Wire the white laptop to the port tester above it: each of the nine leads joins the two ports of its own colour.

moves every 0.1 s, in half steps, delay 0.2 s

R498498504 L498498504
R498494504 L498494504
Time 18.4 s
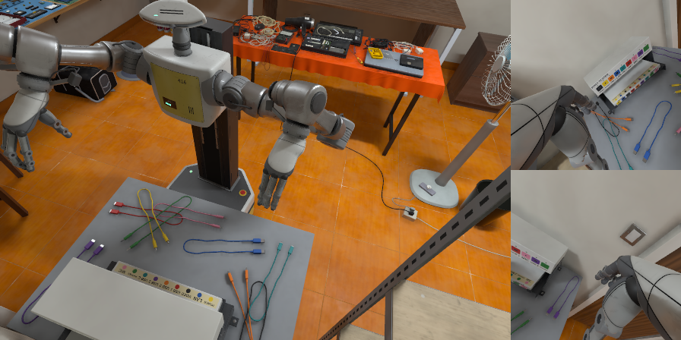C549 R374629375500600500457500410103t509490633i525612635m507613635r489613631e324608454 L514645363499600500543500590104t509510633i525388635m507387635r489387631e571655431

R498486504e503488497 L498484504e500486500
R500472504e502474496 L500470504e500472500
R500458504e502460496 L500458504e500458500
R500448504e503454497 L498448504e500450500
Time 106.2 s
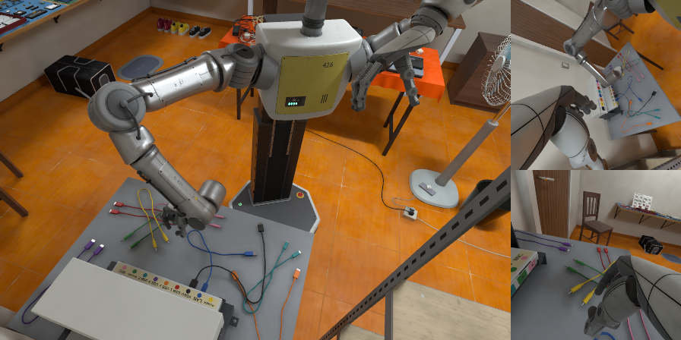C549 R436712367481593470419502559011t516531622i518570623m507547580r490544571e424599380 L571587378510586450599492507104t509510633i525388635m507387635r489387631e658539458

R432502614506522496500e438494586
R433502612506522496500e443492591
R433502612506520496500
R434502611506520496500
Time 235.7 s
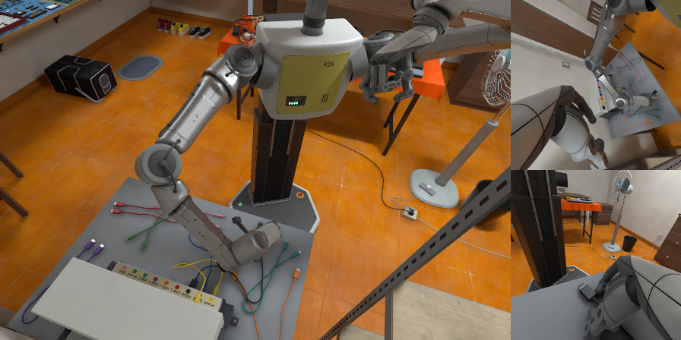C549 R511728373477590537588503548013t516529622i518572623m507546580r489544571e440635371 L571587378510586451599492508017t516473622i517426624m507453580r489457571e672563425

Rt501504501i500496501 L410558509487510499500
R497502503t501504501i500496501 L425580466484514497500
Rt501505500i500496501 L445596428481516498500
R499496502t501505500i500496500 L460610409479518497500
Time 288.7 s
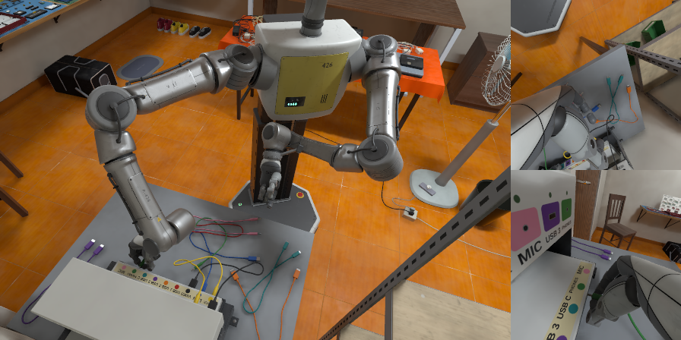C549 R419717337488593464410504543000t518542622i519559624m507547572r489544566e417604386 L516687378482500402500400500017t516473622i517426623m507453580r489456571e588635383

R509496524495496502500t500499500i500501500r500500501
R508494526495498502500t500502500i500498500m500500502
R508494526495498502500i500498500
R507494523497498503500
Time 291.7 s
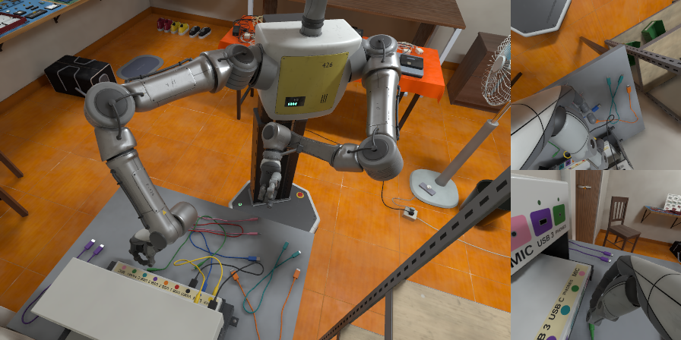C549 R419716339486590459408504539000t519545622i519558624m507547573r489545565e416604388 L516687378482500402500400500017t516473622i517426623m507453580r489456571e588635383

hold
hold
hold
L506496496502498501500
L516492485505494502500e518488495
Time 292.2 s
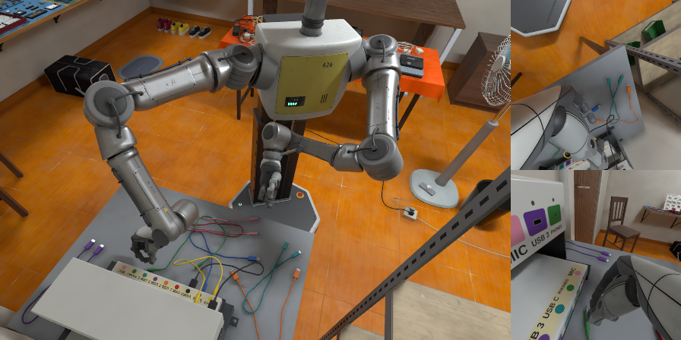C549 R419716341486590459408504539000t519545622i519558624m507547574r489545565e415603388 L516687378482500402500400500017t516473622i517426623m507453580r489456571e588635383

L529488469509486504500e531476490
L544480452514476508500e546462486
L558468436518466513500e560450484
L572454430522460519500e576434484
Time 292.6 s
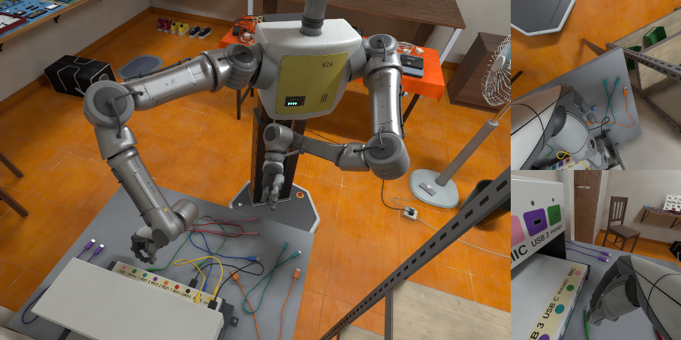C549 R419716341486590459408504539000t519545622i519558624m507547574r489545565e415603388 L520686373489505401502400495017t516473622i517426623m507453580r489456571e591633382

Rt501502499i501498499 L581440429526454525500e594424488
L588422433527450532500e603416497
L589402440526446538500e609404506
Rt500501499 L588384452526446545500e614396519
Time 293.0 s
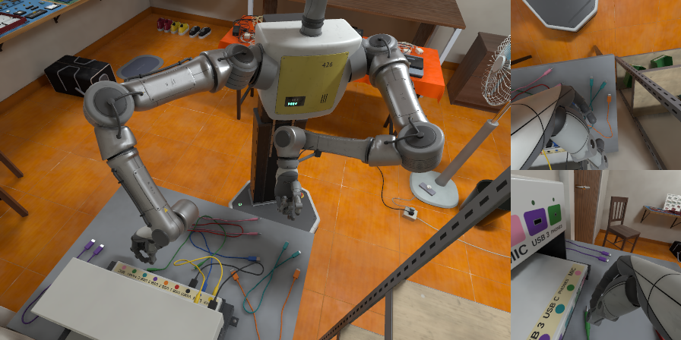C549 R419716341486590459408504539000t519545622i520558624m507547574r489545565e415603388 L536676358516522404521404481017t516473622i517426623m507453580r489456571e606620378

Re503502497 L585366468526446549500e615392533
L577352489524448553500e614392548
Rt500502499 L569338507520452557500e614394563
L560336527517456558500e608402576
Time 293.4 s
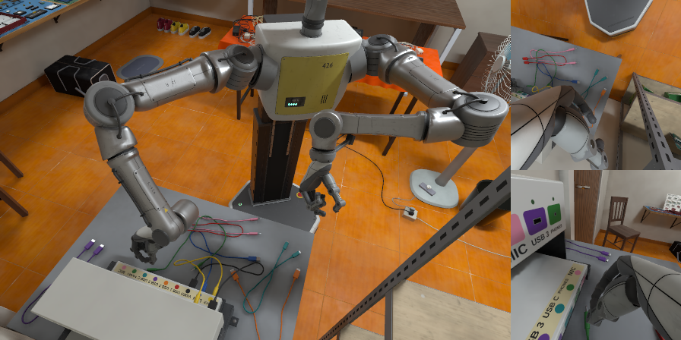C549 R419716341486590459408504539000t519544622i520558624m507547574r489545565e415603388 L554653350539548421557421479017t516473622i517426623m507453580r489456571e630599382

L551336543515462558500e598412584
Ri500498499 L541338559513466554500e587422588
L535350569512472550500e576434590
R501498503 L527368572510480544500e564446586
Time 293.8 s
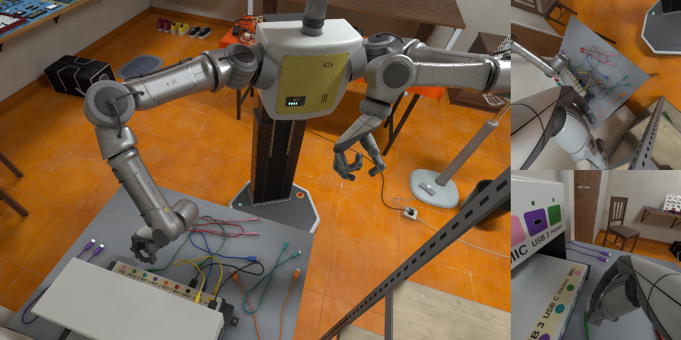C549 R419716341486590459408504539000t519544622i520558624m507547574r489545565e416603388 L565621357533573440588454493017t516473622i517426623m507453580r489456571e653578398

L521388569507484538500e552460579
L515410564506488531500e540470567
L511432553506492525500e529482551
L508456536504496515500e520488533
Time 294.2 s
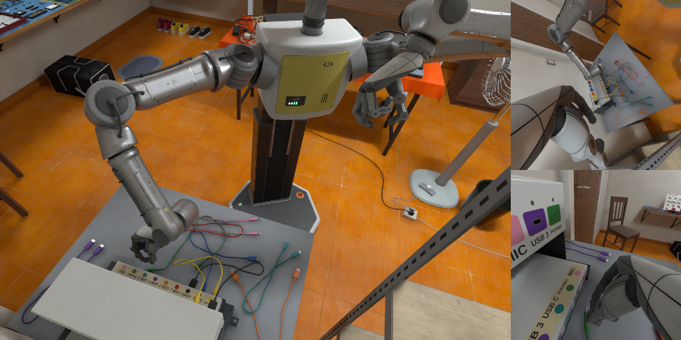C549 R419716341486590459408504539000t519544622i520558624m507547574r489545565e416603388 L570595372517584448598483505017t516473622i517426623m507453580r489456571e667566416

L506478520503498508500e509496515
L503492508501498503500
hold
hold
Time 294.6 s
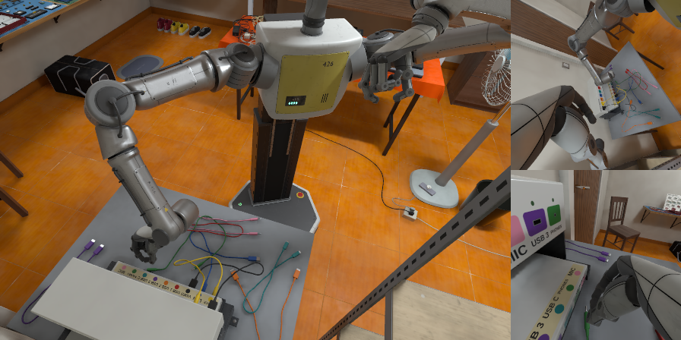C549 R419716341486590459408504539000t519544622i520558624m507547574r489545565e416603388 L571587378510586450599493507017t516473622i517426623m507453580r489456571e672563425

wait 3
L503500503
Rt500503500
hold
hold
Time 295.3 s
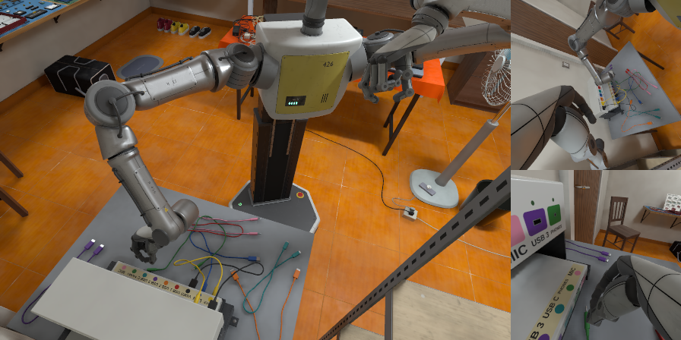C549 R419716341486590459408504539000t519544622i520558624m507547574r489545565e416603388 L571587378510586451599492507017t516473622i517426623m507453580r489456571e672563425

hold
R503480503
R508466510t500499499i500500499m500500501r500500501
R527472537503504499500t499492500i499507500m500500502r500499504
R550490565507506499500t498487500i498512500m500499504r500499506
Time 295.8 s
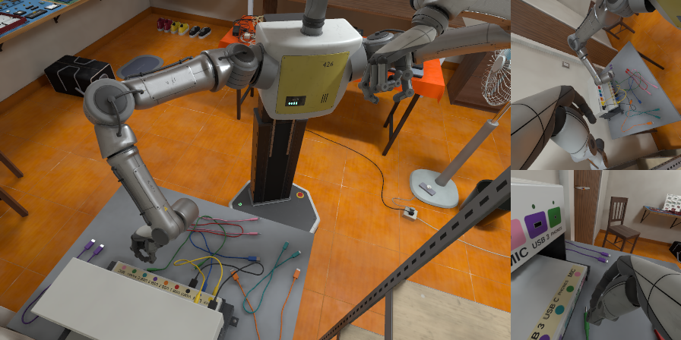C549 R420714341486590459408504539000t519545622i520558624m507547574r489545565e415602388 L571587378510586451599492507017t516473622i517426623m507453580r489456571e672563425

R566504585510508498500t498488500i498511500m499499504
R574510593511508496500m499500502 L504500502
R577512597511510496500m500501502
R577512597512510497500i500501500m500501502e528530467
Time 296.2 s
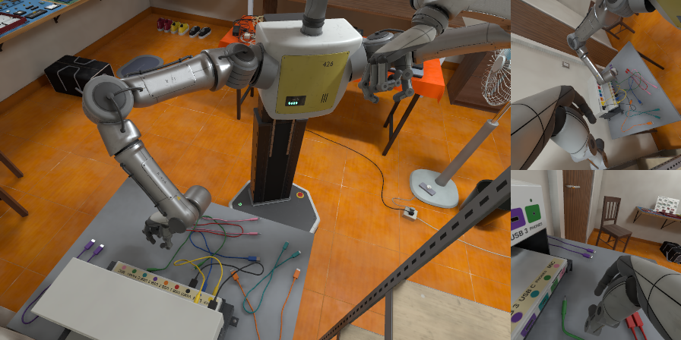C549 R430712355486592464410503544009t517532622i518570624m507546578r489543571e415601389 L571587378510586451599492507017t516473622i517426623m507453580r489456571e672563425

R578512599512510497500e533530462
R577510597512510497500t500501500
R574510593511508496500
R566510585511508496500
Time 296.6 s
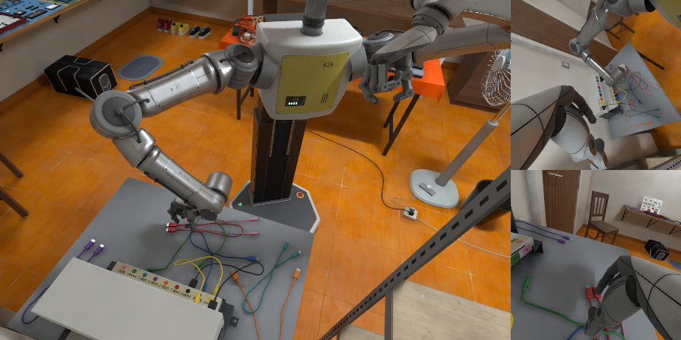C549 R445715375486595472413502550012t516531622i518571624m507547580r489544571e419606383 L571587378510586451599492507017t516473622i517426623m507453580r489456571e672563425

R551508567508506497500
R533506544505504498500
R516502523
R507500510503502499500
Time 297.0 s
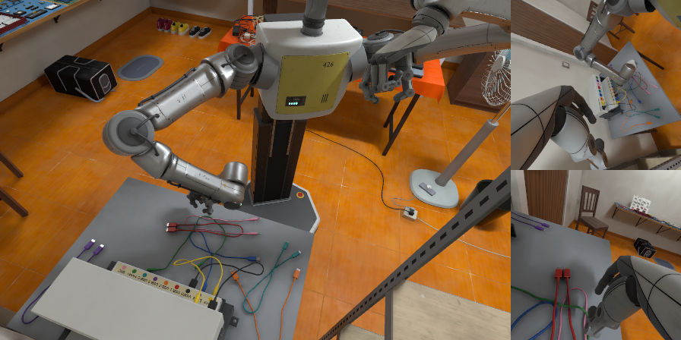C549 R457717390486597478416501554011t517531622i518572624m507547580r489544571e426615378 L571587378510586451599492507017t516473622i517426623m507453580r489456571e672563425

hold
hold
hold
hold
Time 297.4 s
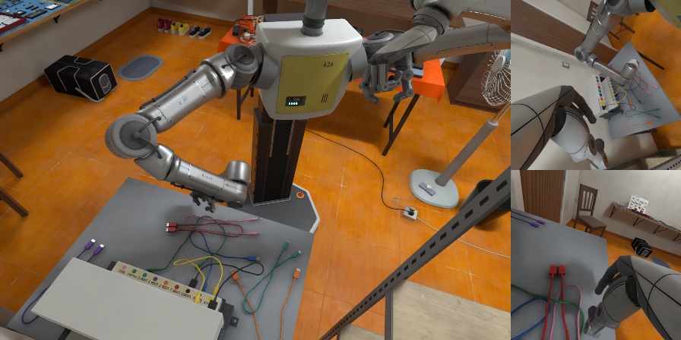C549 R459717392487597479416500555011t517532622i518572624m507547580r489544571e427617377 L571587378510586451599492507017t516473622i517426623m507453580r489456571e672563425

R491510485500490500500t500502500i500498500
R483522470500482500500t500503499i500498499
R478534466500478500500t502511497i502490496m500500497r500500498
R479540468500480500500t500501500i500499500m500500501r500500501
R487538481500486500500t501505499i501496499m500500499r500500499
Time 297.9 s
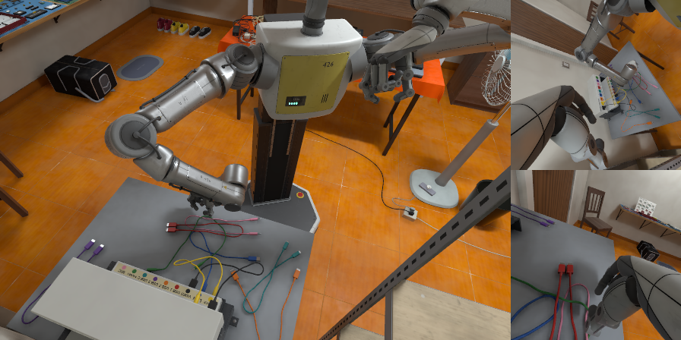C549 R456721388488597479412500548008t517534621i518570623m507547580r489544571e427617377 L571587378510586451599492507017t516473622i517426623m507453580r489456571e672563425

R496530494t499495502i499504502m500500502r500500501
R501516503m500500501
hold
hold
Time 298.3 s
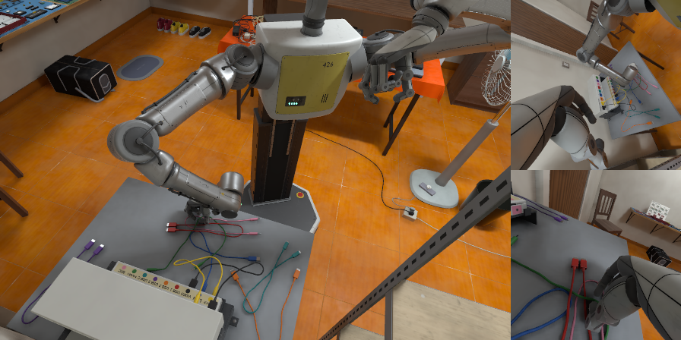C549 R454728384490597478409500541004t517536622i519568623m507547580r489544571e428620376 L571587378510586451599492507017t516473622i517426623m507453580r489456571e672563425

Ri500500501
Rt500502500i500499500
Rt501505500i500496500
Rt501505500i500495500
Rt501505500i501495500
Rt501505500i501495500
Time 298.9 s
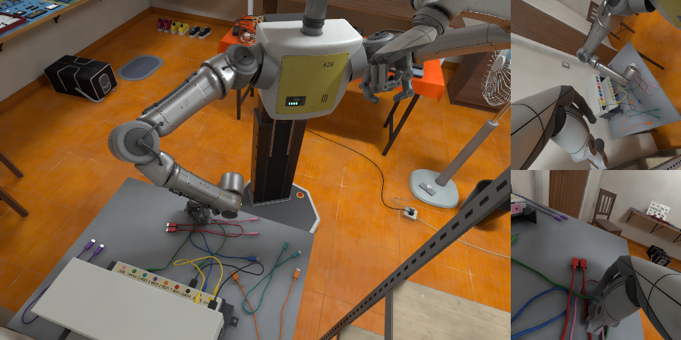C549 R454728384490597478409500541005t517536622i518568624m507547580r489544571e428621376 L571587378510586451599492507017t516473622i517426623m507453580r489456571e672563425

Rt501505500i501495500
Rt501505500i500495500
Rt501505500i500495500
Rt501506500i500495500
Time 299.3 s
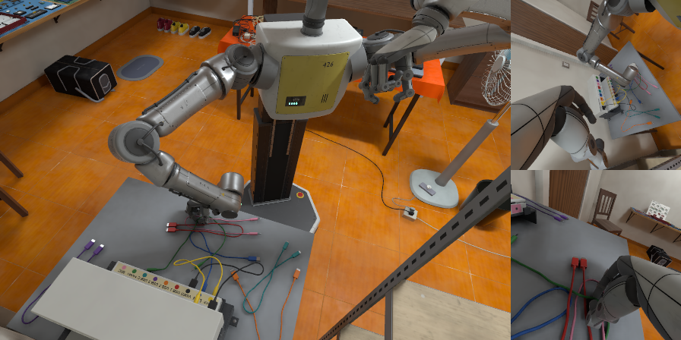C549 R454728384490597478409500541000t518542622i519562624m507547580r489544571e428621376 L571587378510586451599492507017t516473622i517426623m507453580r489456571e672563425

Rt500502499i500498499
Rt502515493i503486492m500500498r500500498
Rt503526486i505476484m500500496r500500497 L501498503
Rt505533480i506469477r500500497
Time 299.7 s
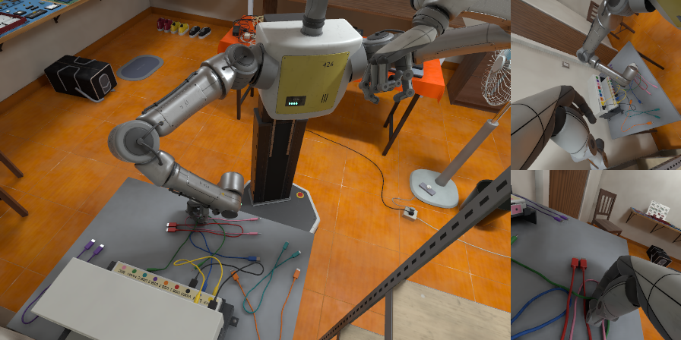C549 R454728384490597478409500541000t518543624i519560625m507547580r489544571e428621376 L571587378510586451599492507017t516473622i517426623m507453580r489456571e672563425

Rt504530482i505471479m500500497r500500497
Rt503524487i505476485m500500497r500500497
Rt502519492i503482490m500500497r500500497
Rt502516494i503486493m500500497r500500497
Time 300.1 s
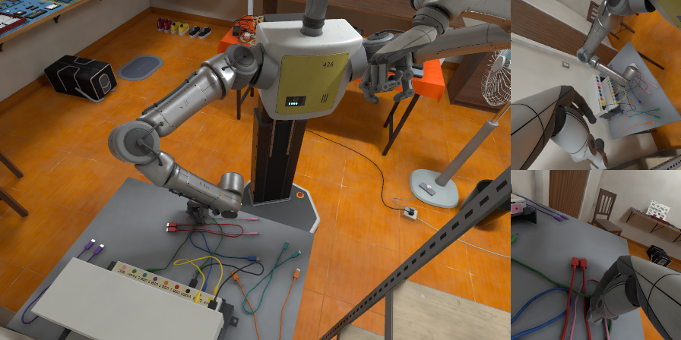C549 R454728384490597478409500541000t519546622i520558623m507547576r489544568e428621376 L571587378510586451599492507017t516473622i517426623m507453580r489456571e672563425

Rt502516493m500500497r500501497
Rt502517493m500500497r500501497
R501488503t502517493m500500497r500501497
R501478503t502517493m500501497r500501498
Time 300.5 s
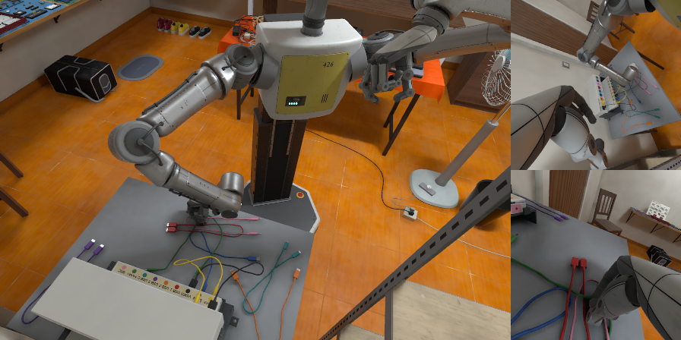C549 R454728384490597478409500541000t519544623i519558624m507547572r489544564e428621376 L571587378510586451599492507017t516473622i517426623m507453580r489456571e672563425

R502466505t502517492r500501499e496474500
R501458507t502517492m500501499r499502499e496466500
R503452508t502517492e492464503
R504452511t502517492
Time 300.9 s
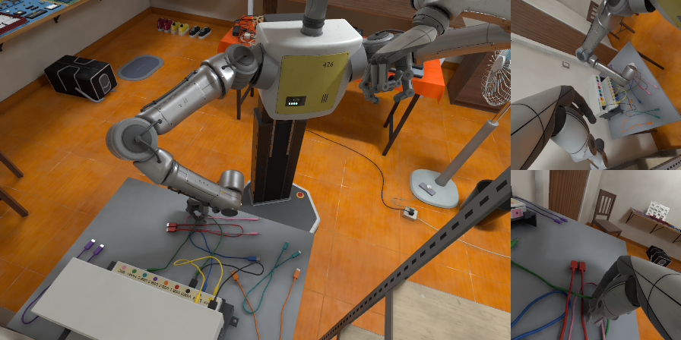C549 R454725385490597478409500541000t519544623i519558624m507548568r489545561e427618377 L571587378510586451599492507017t516473622i517426623m507453580r489456571e672563425

R504452511t502517492
R502454510t502517492
R502454510t502517492
R504454511t502519491i503484490
